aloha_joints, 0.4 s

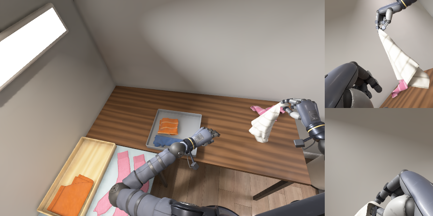R joints 127 54 -134 128 163 49 -50, 585 -135 362, 75 36 -56, 56 13 82, 0, tips 16 40 124, 17 54 125, 7 45 63, -10 43 56, -22 42 51. L joints 11 63 -27 128 83 -14 -23, 466 131 192, 44 -55 -71, -44 55 -71, 17, tips 15 -24 124, 15 -69 125, 6 -44 74, -10 -40 66, -22 -39 59. Torso joints 671. Base. Camera 54 213 972, 58 24 -78, 21 -97 -14
[0.186, 1.102, -0.479, 2.234, 1.451, -0.245, -0.410, 0.17, 0.015, -0.024, 0.124, 0.015, -0.069, 0.125, 0.006, -0.044, 0.074, -0.010, -0.040, 0.066, -0.022, -0.039, 0.059, 2.208, 0.934, -2.345, 2.234, 2.850, 0.855, -0.879, 0.00, 0.016, 0.040, 0.124, 0.017, 0.054, 0.125, 0.007, 0.045, 0.063, -0.010, 0.043, 0.056, -0.022, 0.042, 0.051, 0.671, 0.000, 0.000, 0.000]

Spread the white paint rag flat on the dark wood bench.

[0.186, 1.102, -0.479, 2.234, 1.452, -0.245, -0.410, 0.17, 0.015, -0.025, 0.125, 0.015, -0.068, 0.125, 0.006, -0.044, 0.074, -0.010, -0.040, 0.066, -0.021, -0.039, 0.059, 2.208, 0.934, -2.345, 2.234, 2.850, 0.855, -0.879, 0.00, 0.018, 0.068, 0.110, 0.021, 0.029, 0.110, 0.007, 0.045, 0.063, -0.010, 0.043, 0.056, -0.021, 0.042, 0.051, 0.671, 0.000, 0.000, 0.000]
